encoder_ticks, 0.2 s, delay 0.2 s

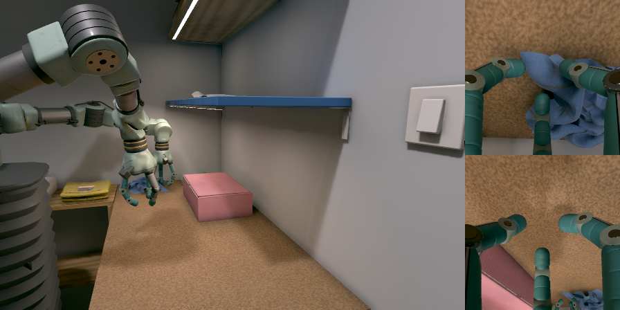R joints 120 19 -127 112 -93 58 127, 470 -54 116, 13 11 -99, -50 86 3, 39, tips 0 -28 147, 24 14 146, -24 14 146. L joints 94 40 -113 58 -102 90 -163, 609 384 39, -1 0 -100, -89 -46 1, 41, tips 0 28 147, 24 -14 147, -25 -15 147. Torso joints 289. Base. Camera 355 -887 385, 42 89 -17, 90 -43 1
3409,2259,604,3319,987,2705,3495,39,0,-28,147,24,14,146,-24,14,146,3121,2499,763,2707,882,3069,189,41,0,28,147,24,-14,147,-25,-15,147,289,0,0,2048

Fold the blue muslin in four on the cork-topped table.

3409,2259,604,3319,987,2705,3495,39,0,-27,147,24,14,146,-24,14,146,3118,2498,762,2704,883,3066,172,41,0,29,147,25,-15,147,-24,-14,147,289,0,0,2048
